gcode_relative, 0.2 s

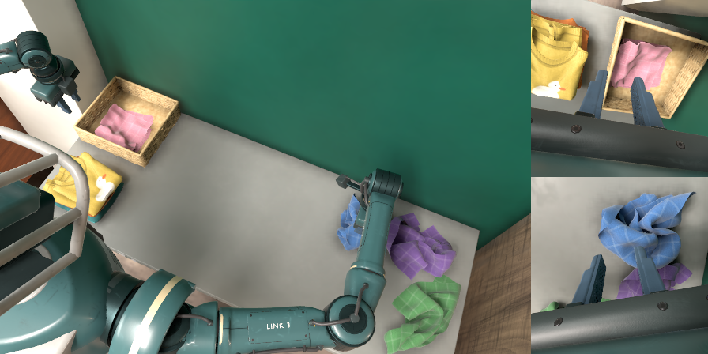R 494 -497 907, 3 0 -100, 100 2 3, 36. L 457 300 1001, 10 3 -99, 100 0 10, 30. Base. Camera -14 -397 1911, 46 15 -88, 39 -92 5

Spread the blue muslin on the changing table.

T1 G91 G1 X25.8 Y14.4 Z-2.8 A0.1 B-0.5 C0.0 S36.2
